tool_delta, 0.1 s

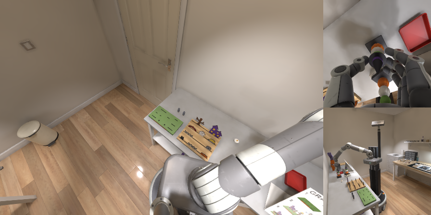R 827 815 188, 0 100 0, 28 0 -96, 46, tips 0 -35 176, 30 29 177, 0 35 179, -30 30 177. Base. Camera 961, 0 82 58, 100 0 0

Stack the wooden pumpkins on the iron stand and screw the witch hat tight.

R500500500500500557485t500504499i500501500m500493499r500500500 B500500500
